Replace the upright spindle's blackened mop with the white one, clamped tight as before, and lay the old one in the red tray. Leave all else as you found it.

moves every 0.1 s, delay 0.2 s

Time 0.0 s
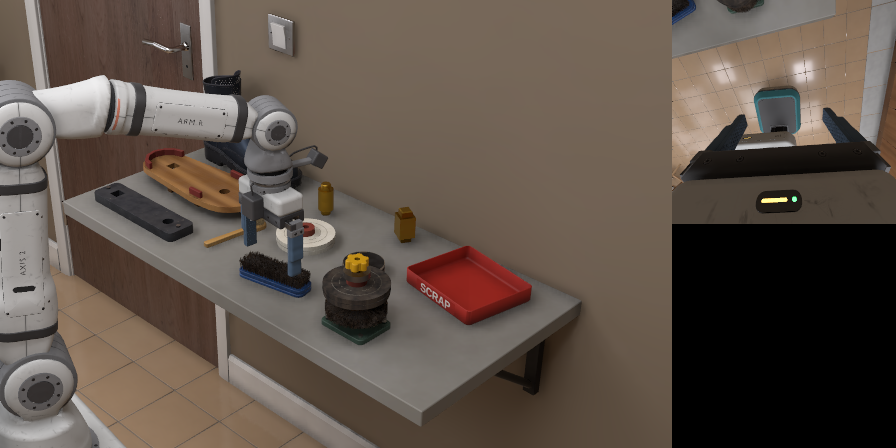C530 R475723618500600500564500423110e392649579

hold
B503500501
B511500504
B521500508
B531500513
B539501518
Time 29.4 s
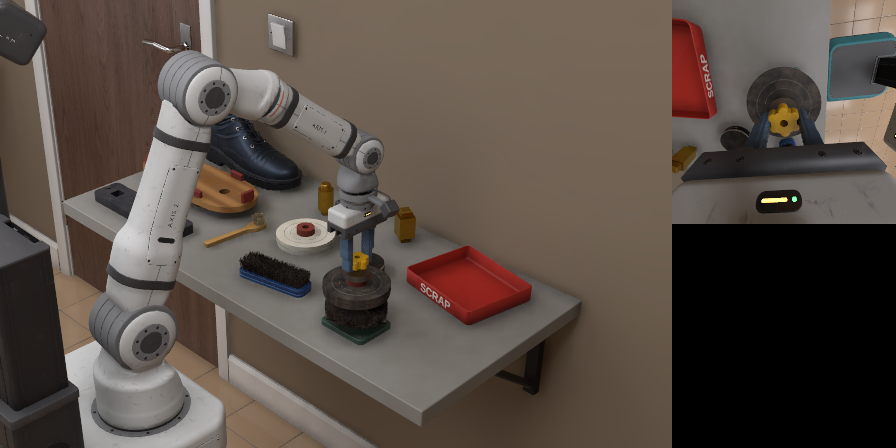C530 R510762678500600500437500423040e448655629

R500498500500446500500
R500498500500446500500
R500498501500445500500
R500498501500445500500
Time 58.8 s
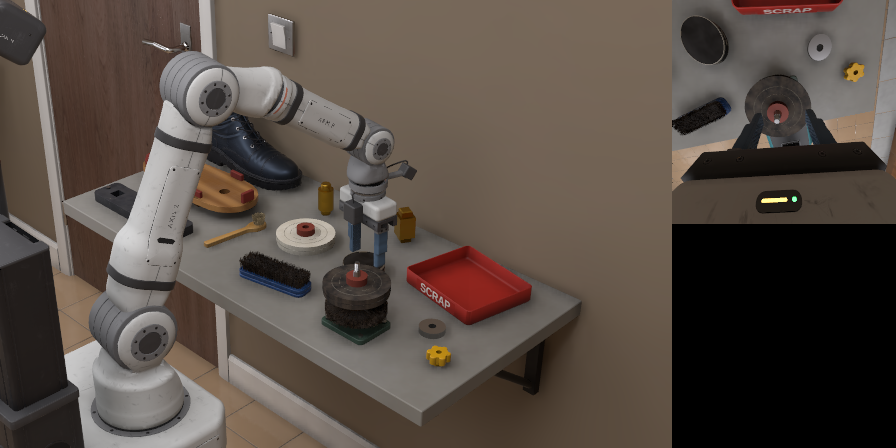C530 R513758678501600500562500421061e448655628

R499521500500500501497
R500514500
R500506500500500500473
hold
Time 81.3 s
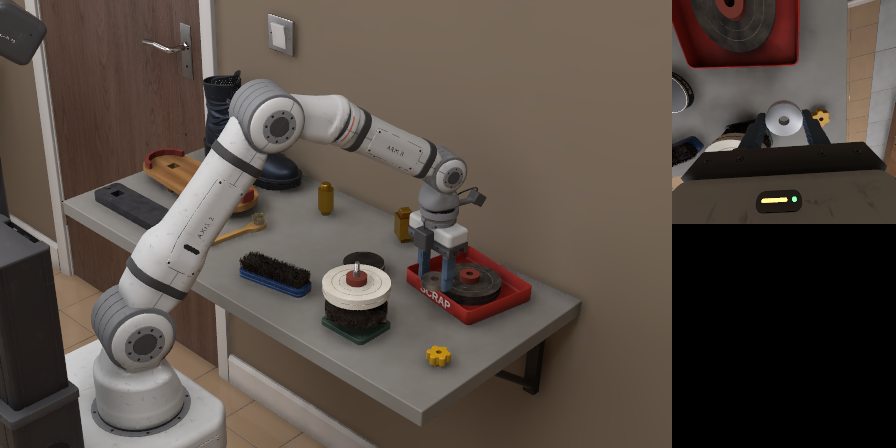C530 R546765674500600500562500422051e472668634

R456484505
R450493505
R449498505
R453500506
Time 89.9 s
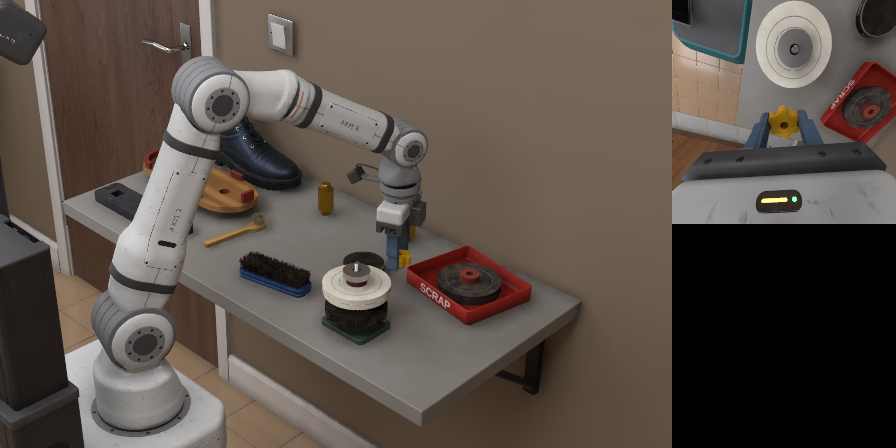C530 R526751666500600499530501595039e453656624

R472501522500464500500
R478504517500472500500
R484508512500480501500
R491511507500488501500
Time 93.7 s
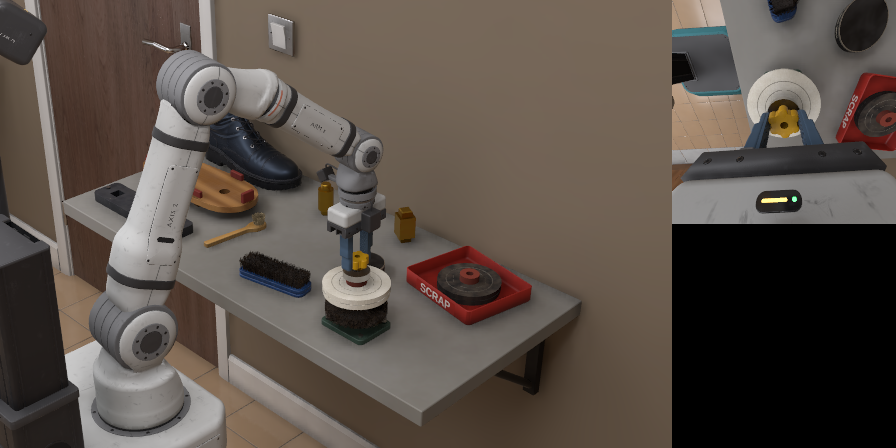C530 R510761678500600500574500567039e447655628

R499500496500556500500
R498500496500556500500
R497500496500556500500
R497500496500556500500
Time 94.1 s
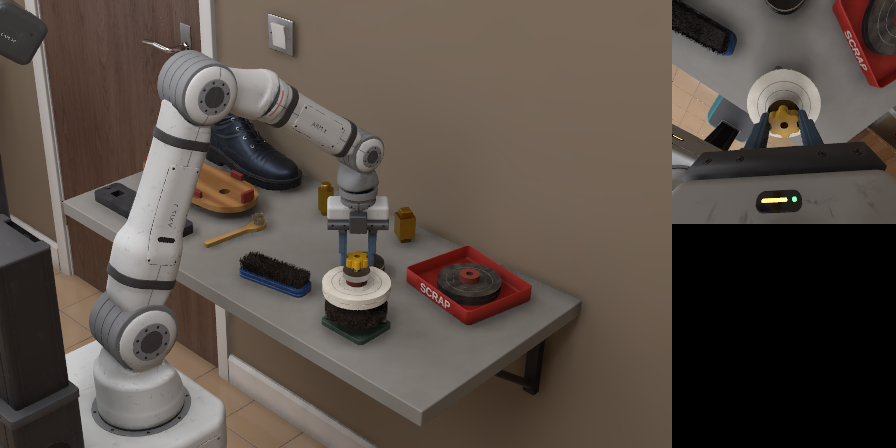C530 R510761678500600500600500491039e447655628

R496500496500556500500
R496500496500556501500
R495500497500556501500
R495500497500556501500
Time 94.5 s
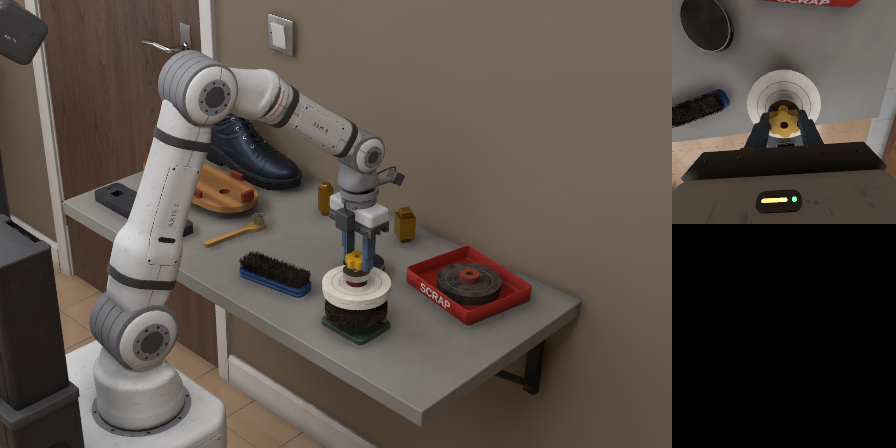C530 R511761678501600500561500421039e447655628

R495500498500556501500
R495500498500556501500
R495500499500556501500
R495500499500556500500
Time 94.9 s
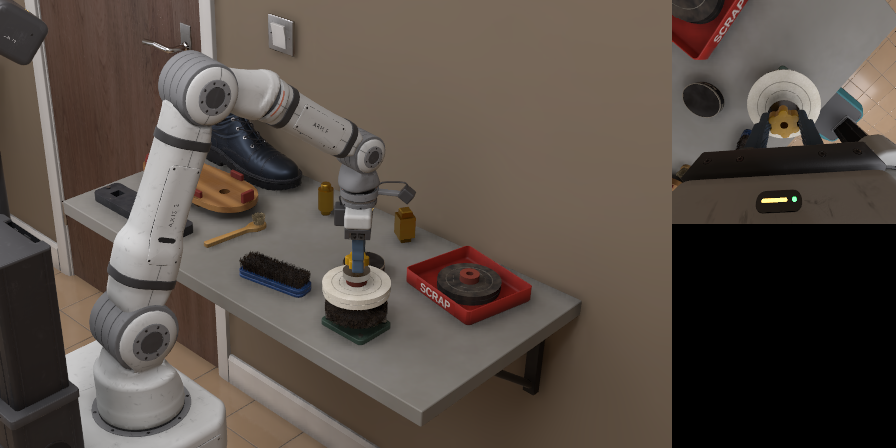C530 R511761678501600500483500401039e447655628

R495501500500556500500
R495501500501555500500
R496501501501555500500
R496501501500556500500
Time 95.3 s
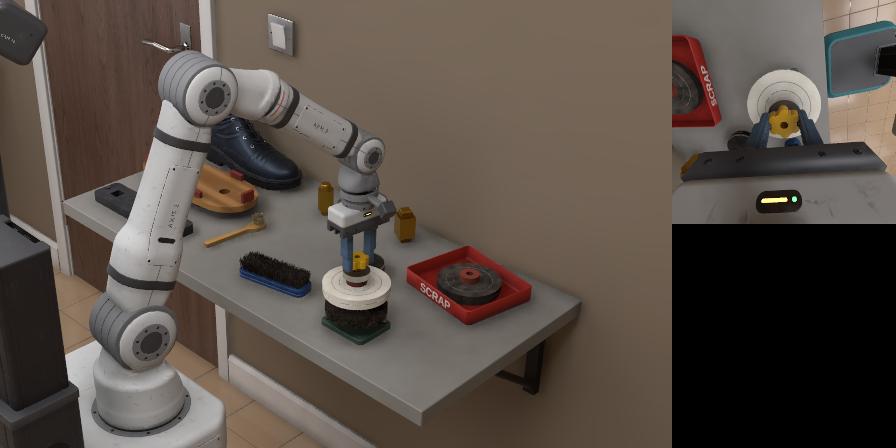C530 R510761677500600499416500445039e448655628

R497501501500556500500
R497501501501556499500
R498501501500552499500
R498501501500533499500
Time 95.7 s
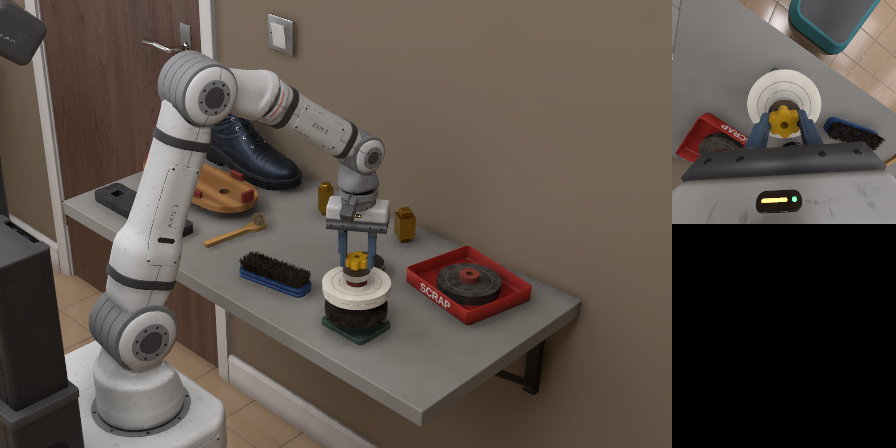C530 R510761677500600500403500524039e448655628

hold
R499501501500502500500
hold
hold
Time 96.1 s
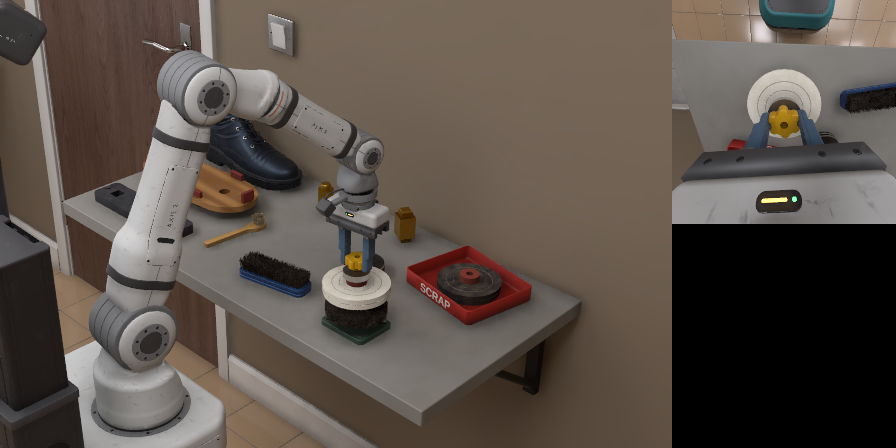C530 R510761677500600500420500560039e447655628

R500500500500500500500
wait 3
R500500500500500500513
hold
hold
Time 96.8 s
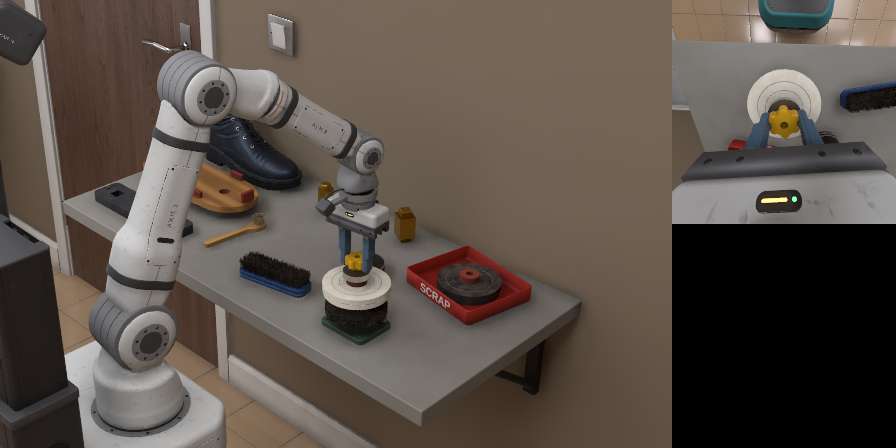C530 R510761677500600500420500560039e447655628

hold
R500500500500498500500
R500500500500481500500
R499500501500460500500
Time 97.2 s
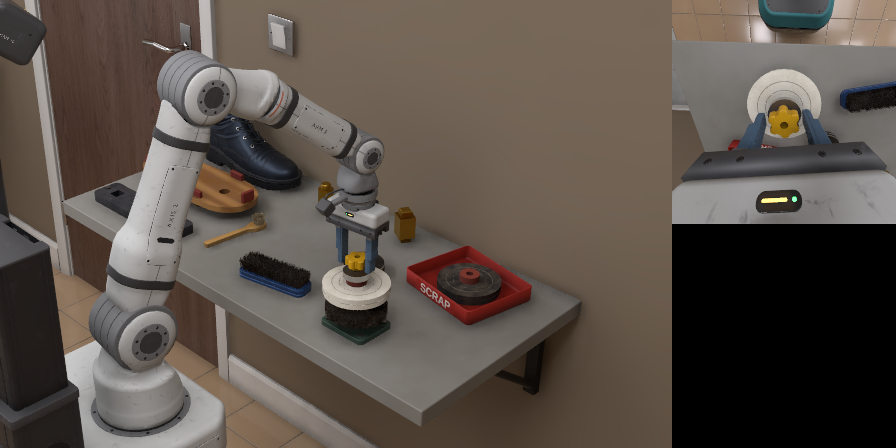C530 R510761677500600500420500560052e447655628

R499500501500449500500
R499500500500446500500
R500500499500445500500
R500500500500445500500
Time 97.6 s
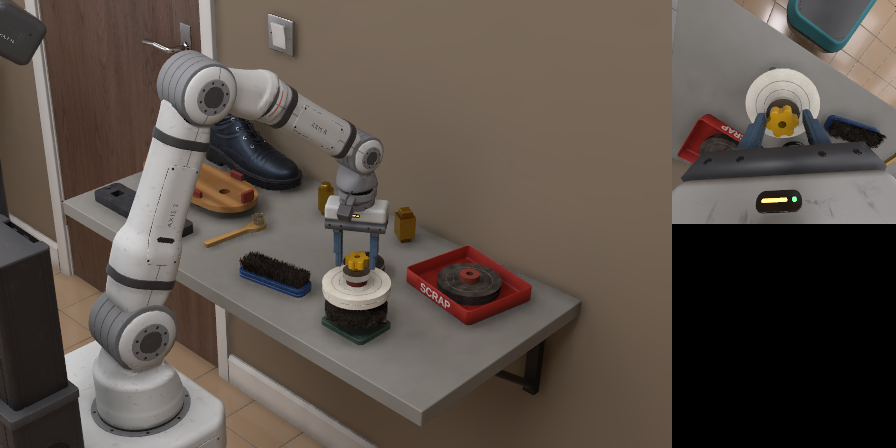C530 R509762678500600500400500507052e447655628

R500500500500445500500
R500500500500445500500
R500499500500446501500
R500499500500446501500
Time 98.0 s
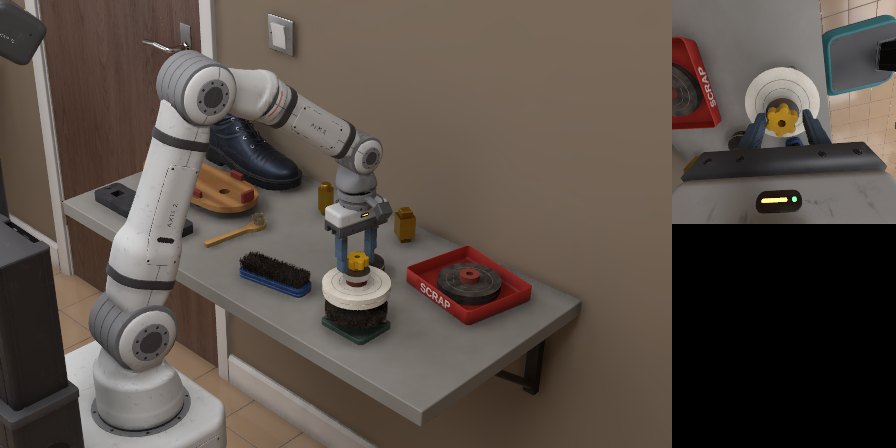C530 R509762678500600500427500432052e447655628

R500500500500445500500
R500500499500445500500
R500500500500446500500
R500500500500446500500
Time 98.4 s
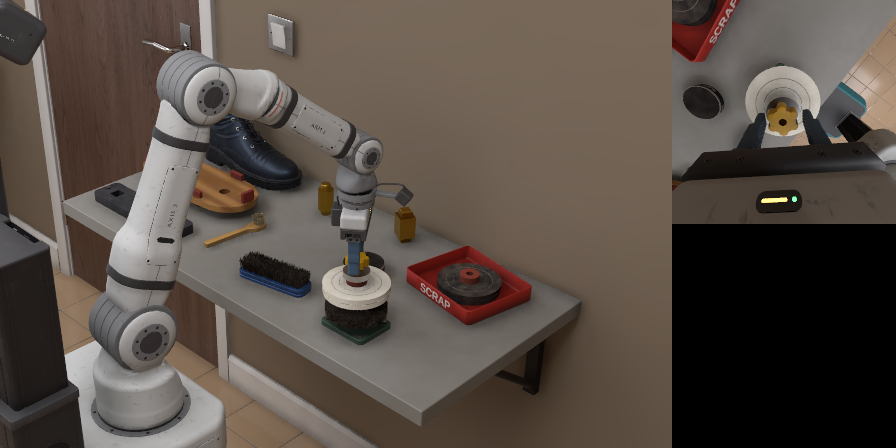C530 R509762677500600500498500400052e447655628

R500500500500445500500
R500499500500445500500
R500500500500445500500
R500500500499445500500
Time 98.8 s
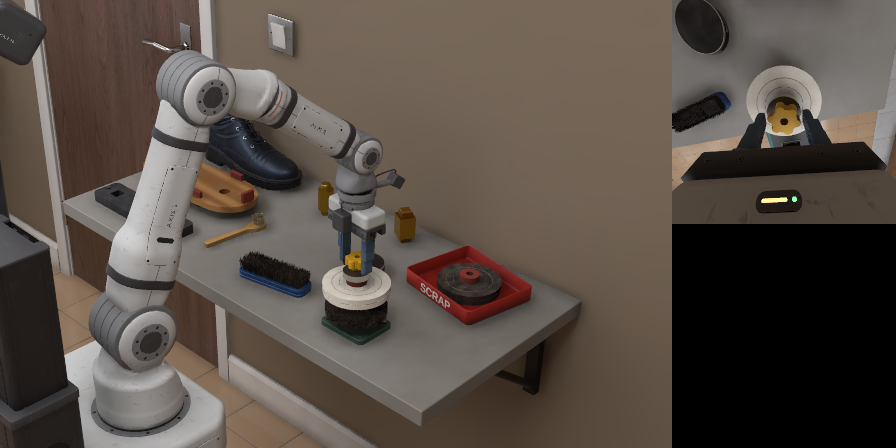C530 R509761677500600500571500429052e447655628

R500500500499446500500
R500500500500446500500
R500500500500445501500
R500499500500445501500
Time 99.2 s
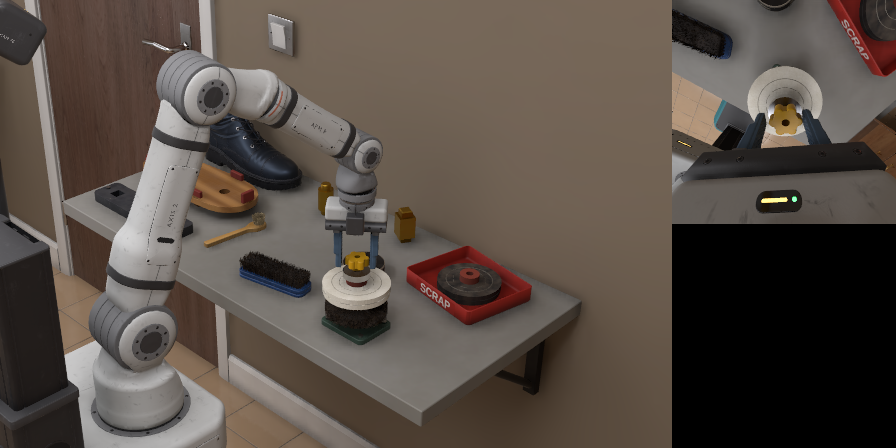C530 R509762678500600500600500502052e447655628

R500500500500446500500
R500500499500446500500
R499499500500445500500
R500499500500446500500
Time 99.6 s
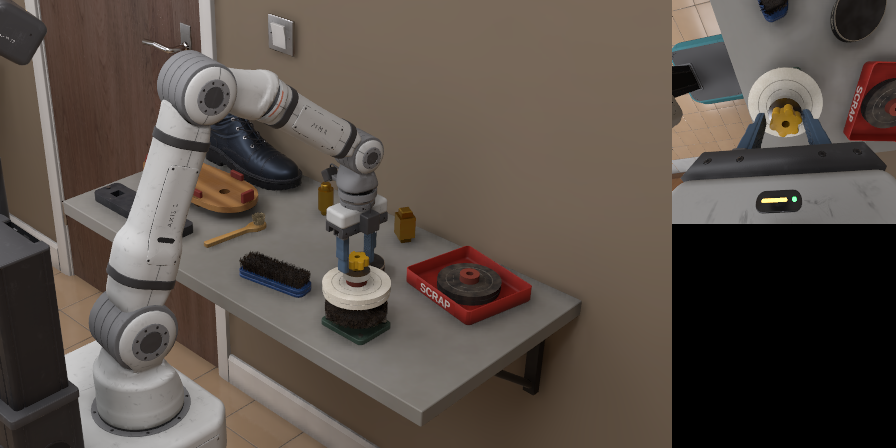C530 R509762677500600500568500573052e447655628

R500500500500463500500
R500500500500485500500
R500500500
R500500500500500500480
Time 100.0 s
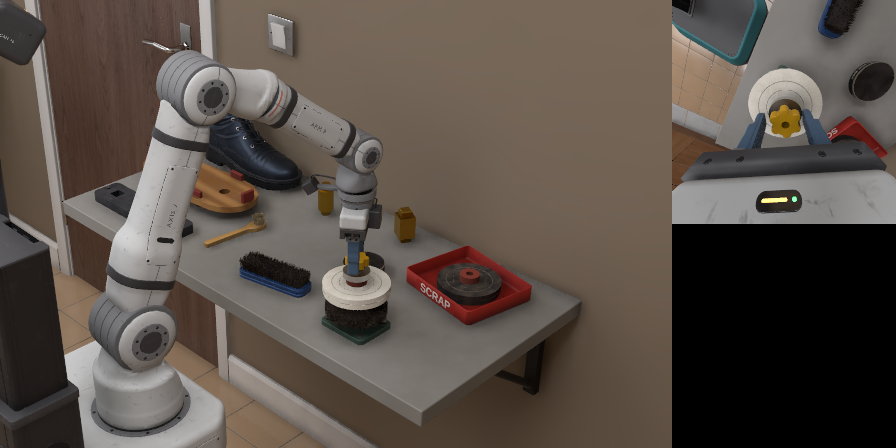C530 R509761677500600500512500599052e447655628

hold
hold
hold
hold
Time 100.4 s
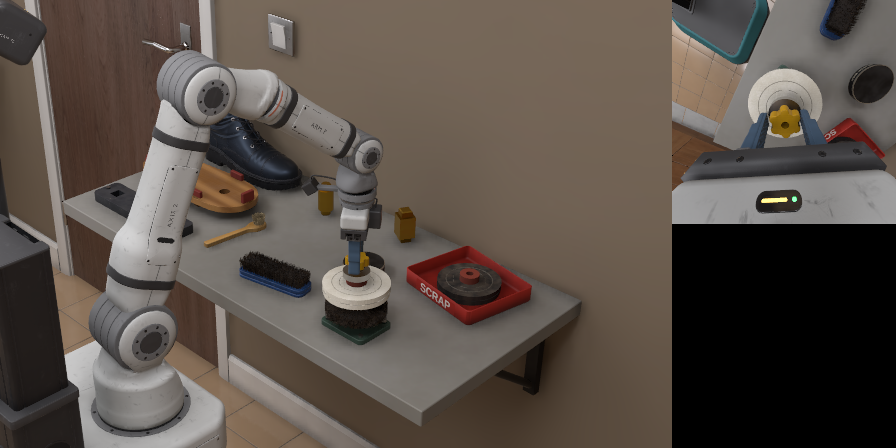C530 R509762678500600500511500599042e447655628

hold
R500499498500502500500
R500499498500518500490
R500500498500540500500
R500500498500552500500
